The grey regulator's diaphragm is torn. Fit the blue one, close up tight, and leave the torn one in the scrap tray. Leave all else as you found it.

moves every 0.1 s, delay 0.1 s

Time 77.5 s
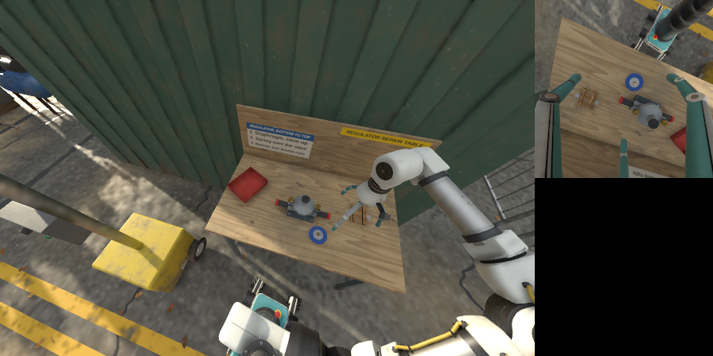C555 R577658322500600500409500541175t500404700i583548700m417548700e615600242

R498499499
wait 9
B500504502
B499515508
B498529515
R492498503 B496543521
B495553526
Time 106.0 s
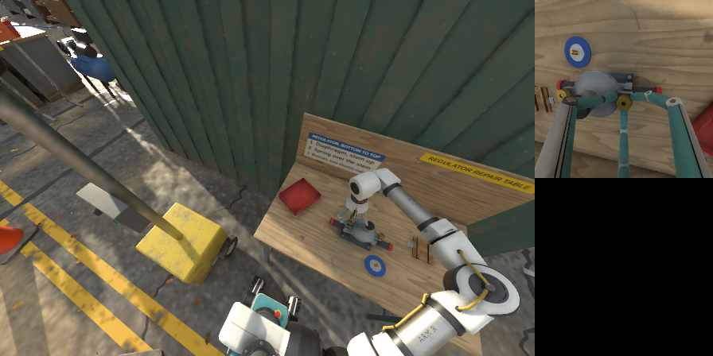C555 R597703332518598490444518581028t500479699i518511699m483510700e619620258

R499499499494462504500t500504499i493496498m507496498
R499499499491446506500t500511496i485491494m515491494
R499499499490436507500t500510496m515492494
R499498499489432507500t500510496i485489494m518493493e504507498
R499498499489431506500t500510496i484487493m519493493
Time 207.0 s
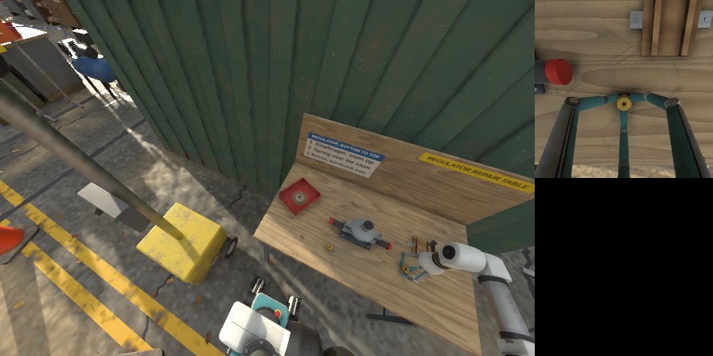C555 R657729285499600501554501416023t500483699i516509699m484509699e636647198

R498485500500498500500t500512496
R496471503500492500500i483490493
R486457513500477500500m517490493
R475449525500461499500t500513496i481489493m518489493e500482522
R466449535500447499500t500516495i478488491m521487491e500476530
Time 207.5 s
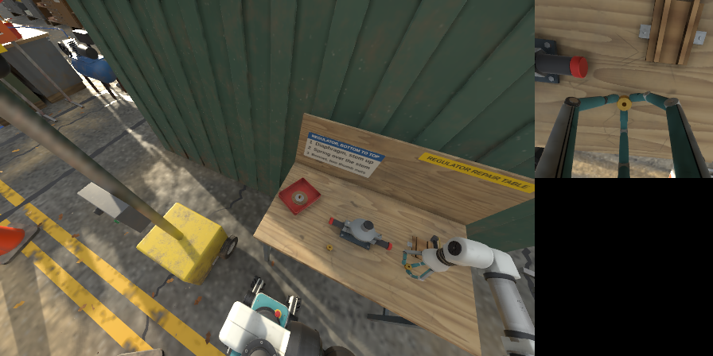C555 R655719288499600501568501426022t500483699i515509699m484509699e636646199

R463452540500440500500t500517494i476487490m523486490
R461456542500436500500m523487490
R459460543500436500500i477486490
R457467544500439500500
R458474543500446500500t500517494i475485489m524486490e493484544
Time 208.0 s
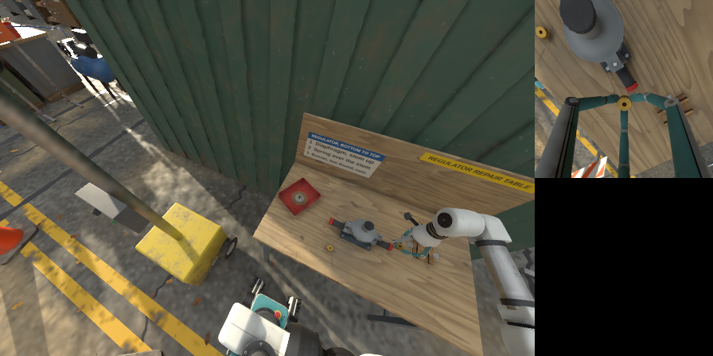C555 R638698305500600500599500511022t500484698i515509699m485510699e635634214

R468492533500461500500e494489532
R480508520500476500500e497498519
R491513507500489500500
hold
hold
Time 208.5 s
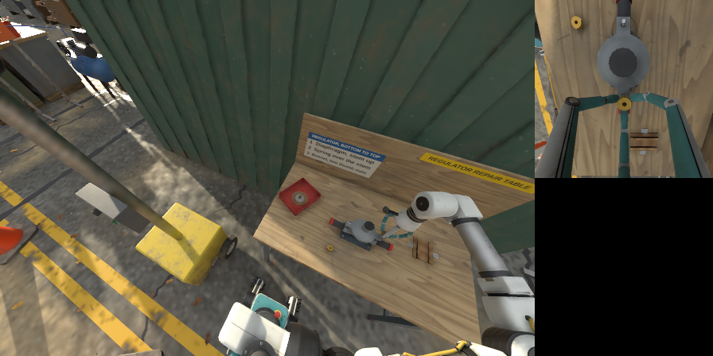C555 R628698316500600499584501555022t500484698i515509699m485510699e633630227

hold
Rt500518494i474486489m523485490
hold
R498499500
R497499500
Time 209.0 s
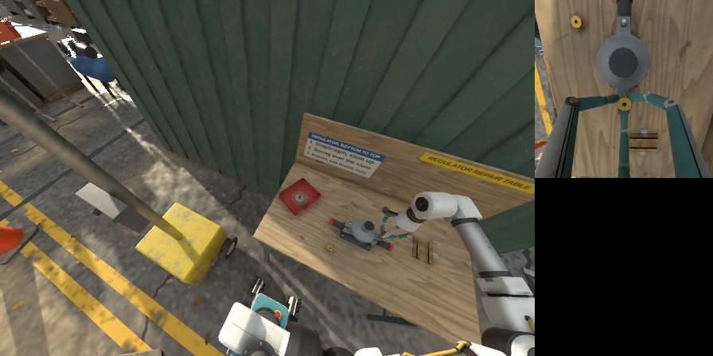C555 R628698316500600500584501555022t500484698i515510699m485509699e633630227

R496500500
R497502500
R498504499
R499505499
R499506499
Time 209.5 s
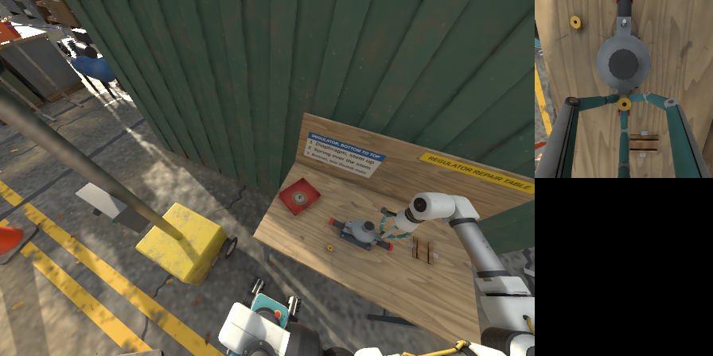C555 R627700316500600500584501555022t500484698i515510699m485509699e633631227

R498506499
R498506499t500517494i475486489
R498505499
R499504500
Rt500511497i482490493m517490494
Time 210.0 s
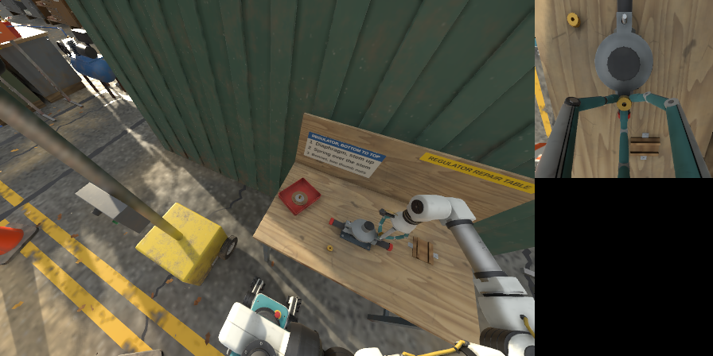C555 R627703316500600500584500555022t500484698i515510699m484509699e633632227

R498498500t500514496i479488492m520488492
Ri478488491m521488491
Rt500515495
hold
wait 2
R498499500500506500500
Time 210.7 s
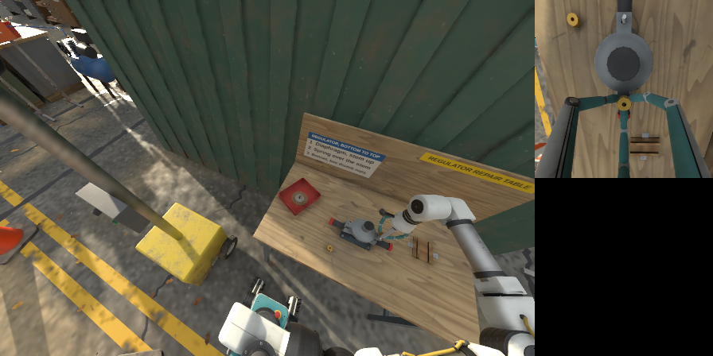C555 R627703316500600500584501555022t500483698i515509699m484509699e633632227

R498499500501515500500
R498499500501527500500t500516495i477488491m522487491
R499499500501537502500t500518494i475486489m525485489
R501499499502547510500
R503499498504554518500e505512481
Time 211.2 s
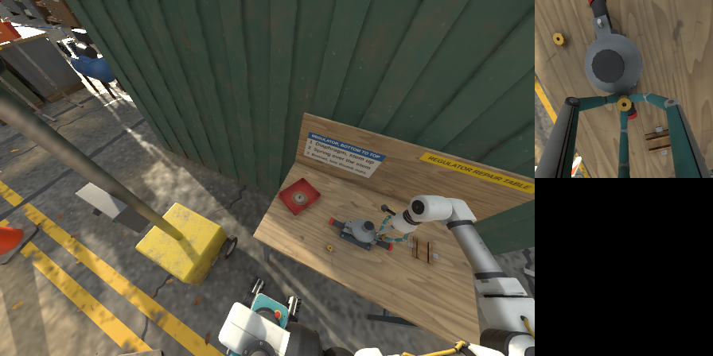C555 R627703316498600501597502523022t500484698i514509699m484509699e633632227

R504499498502560517500t500517494m523486490
R502499499497563512500
R500499501492564507500i474489490
R499499501490565506500e499496501
R499499501489565505500
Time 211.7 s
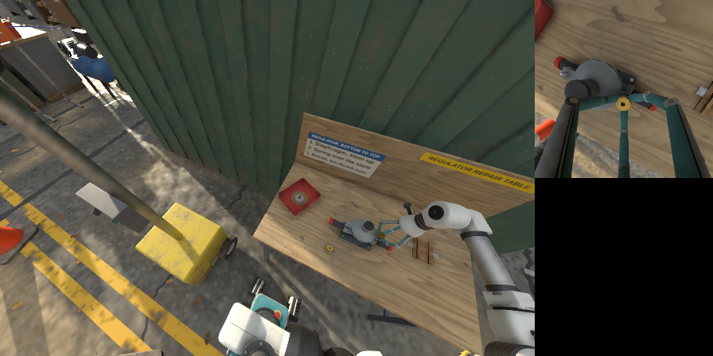C555 R627702316484598508574518435022t500483699i514509698m484510698e634635221

R500499500489565506500i475488490m524485490
R500499500490565505500
R500499499490565505500i476487490m525484489e500498498
R499499499489565505500
R499499499489566506500e499495500
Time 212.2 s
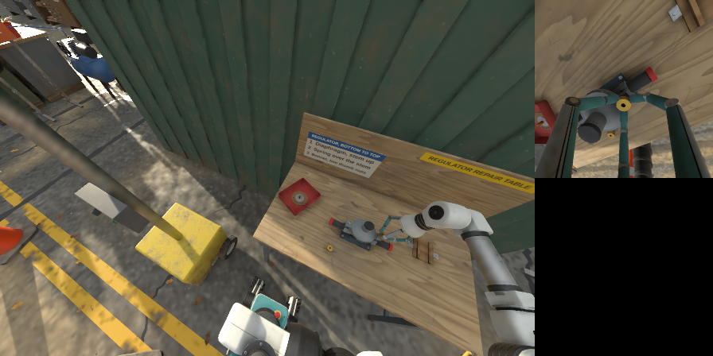C555 R628703316484598508483506402022t500484698i513509698m483510699e634633221

R499499499489566506500
R499499499490565506500t499517495m527483488
R499499499490565506500
R499499499490565506500
R499499499489565506500
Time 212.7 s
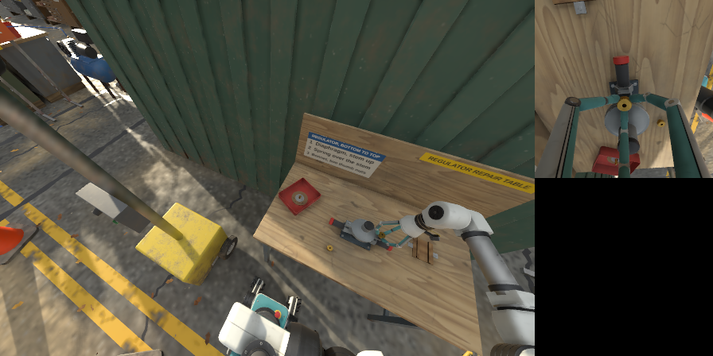C555 R628703316484598508408488462022t500485698i514510698m484511699e634631221

R498499499489565506500t499515495i475487490
R498499499489565506500t499515495m524483488
R498499499489565506500t499514496i475488490m523483489e501505501
R498499499489565506500t499514496m524482488
R498499499490564507500
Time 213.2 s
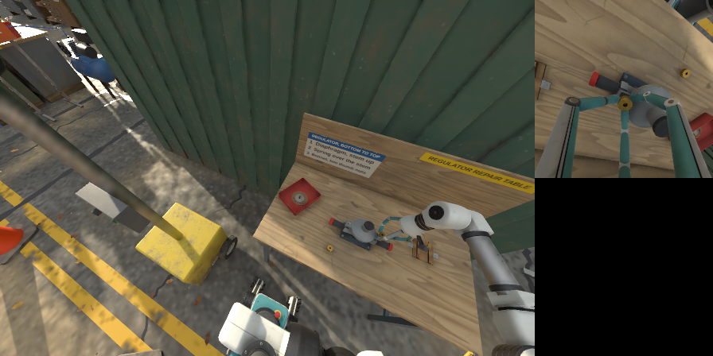C555 R628703316484598508421482559022t500485698i515510699m485511699e634630221

R498499499492556507500
R498499499493546506500t499514496i473489489m521483490
R498499500496528505500t499511497i477491491m517485492
R498499500498514503500t499508498i482494493m513487494
R499499499500504501500t499508498m514487494
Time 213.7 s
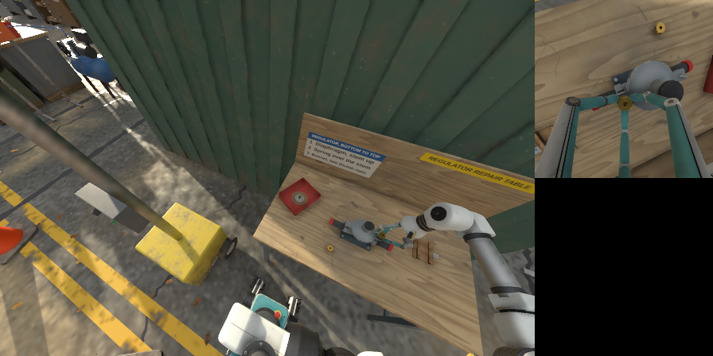C555 R628702316482598509480487597022t500484698i515510700m485510698e634630220

Rt499511497i480492492m519486492
Rt499510497i482493493m517487493
Rt499507498i486494495m513490495
R499499500501498501500t500502500i495498499m504497499
R499499501502494501500t500499500i501500500m499500500
R500499501504484500500t500499500i501501500m499500500
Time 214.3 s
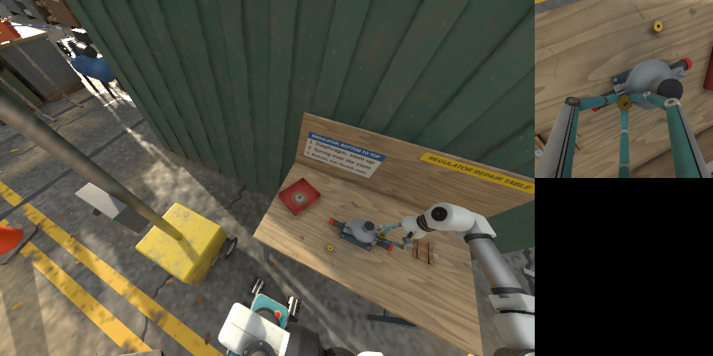C555 R628702316481598510481487597023t500483699i516510700m485510698e634631219

R500499500507471499500t500499500i501501500m498501500
R499499500511456498500t500499500i501501500
R499499499513444496500t500496500i505502499m496503500e502508499
R498498499515437494500t500494500i505501499m497502500
R498498500515435493500i503501500m497501501
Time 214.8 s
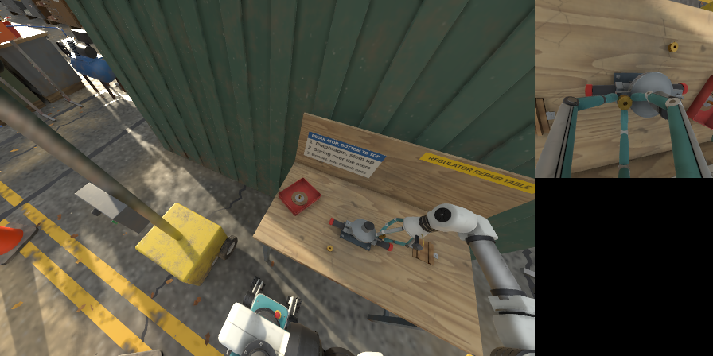C555 R628703316478597511437477574030t500479699i519512700m482512699e634634219

R498499500515434492500i501500500e501505500
R499499500515434492500
R498498499515434492500
R498498499515434492500
R499499499516434492500e501506499
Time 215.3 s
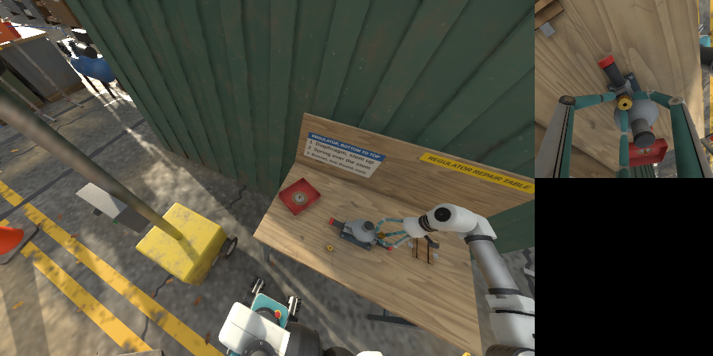C555 R628703316478597511404480480038t500475699i522513699m479513700e635636219

R499499499516434492500
R498498499516434492500
R498498499515434492500
R498499500515434492500e501505500
R499499500515435492500
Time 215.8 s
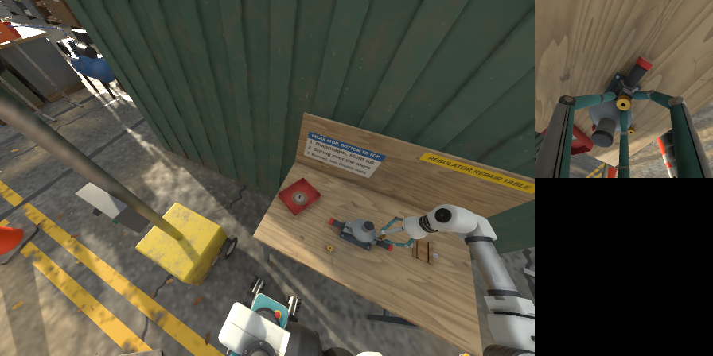C555 R628703316478597512467504406038t500475699i522513699m479513700e635638219

R499498500515435492500
R498498499515434492500e500504500
R498499499515434492500
R498498500515434492500
R499499499515434492500
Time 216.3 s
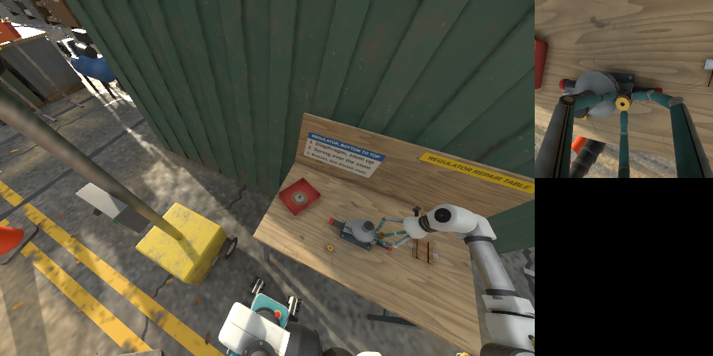C555 R628703316478597511563523426038t500475699i522513699m479513700e636640219

R499499499515434492500e501506501
R499499499515434493500
R498498500515434493500e500504500
R498499500515434492500
R498498500514436491500
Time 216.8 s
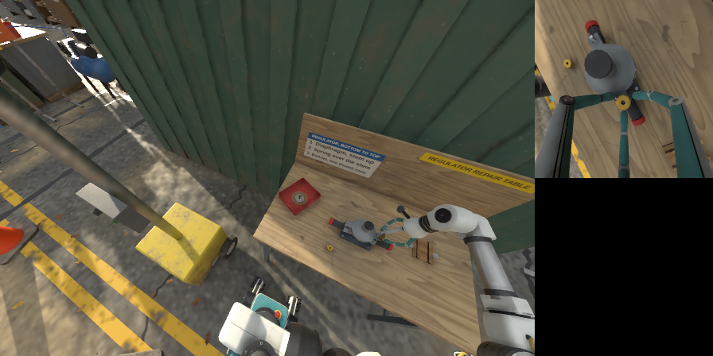C555 R628703316477597511596520521038t500475699i522513699m479513700e636642219

R498498500511443491500e500500504
R498498500508454492500
R498498500505472495500
R498499499502487498500
R498499499
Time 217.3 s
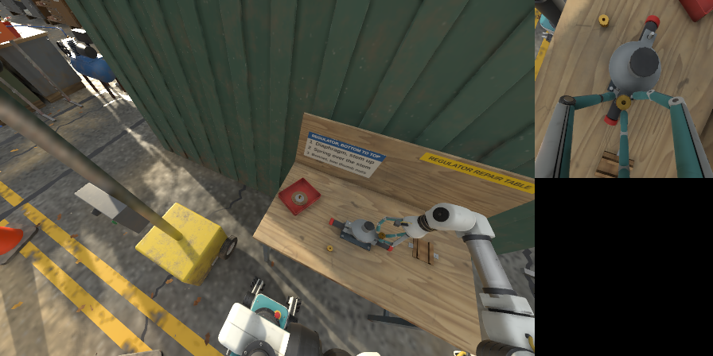C555 R628702316480598510552502585038t500475699i522513699m479513700e636642220

hold
hold
hold
R499498499500501499500t500502501i498498500m502498500
Rt500504501i496497500m504497500
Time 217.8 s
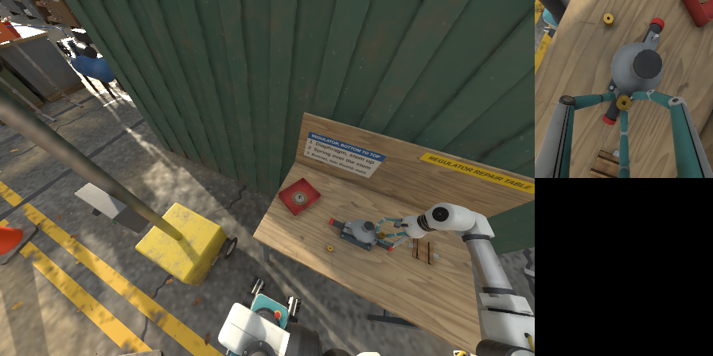C555 R628702316480598510549501587038t500475699i522513699m479513700e636642220

R499498499499502499500t500504500m504497500
R498498499499503500500t500506500i496498500m504498500
R498499500499505500500t500502500i499500500m501500500
R498499500499508500500t500507498i492496498m508496498
R498499499497517500500t500514495i483490494m517490494
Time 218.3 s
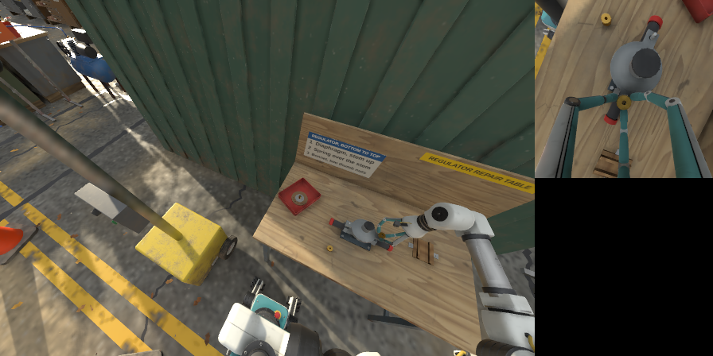C555 R628702316481598509553502584026t500480700i517510699m483510699e636641220

R498498500494528501500t500521492i475485489m525485489
R498498500491543503500i475486489
R498498500490556504500e500495501
R498498500489563504500m522485490
R499498500489566505500t500519493
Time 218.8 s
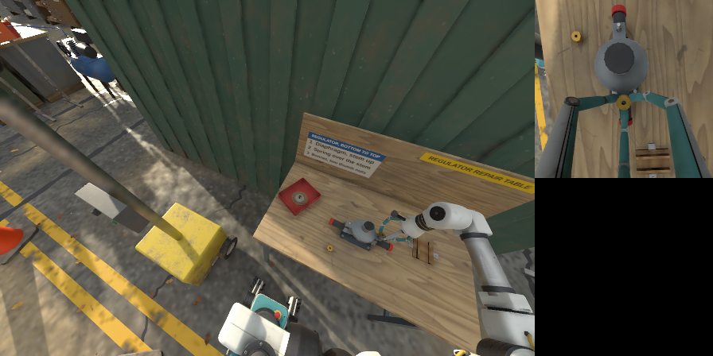C555 R628703316483598508591512540022t500482699i516508698m486509699e635641221

R499498500489566506500
R499498500489567506500i476488491e500497499
R499498500489567506500
R498498500489567505500i478489492
R499498500489567506500
